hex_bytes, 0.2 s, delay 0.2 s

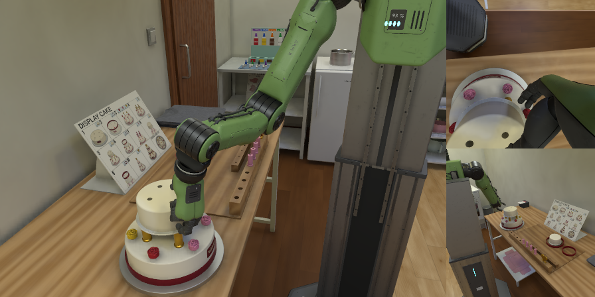R -117 460 640, -50 59 63, 23 79 -57, 76, tips 15 1 125, 24 92 126, 6 92 125, -10 41 66. Base. Camera 676, -1 44 90, 100 3 0

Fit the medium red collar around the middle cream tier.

7DD79878D7DA7AB84935E800800800800800800800800800800800800800800800
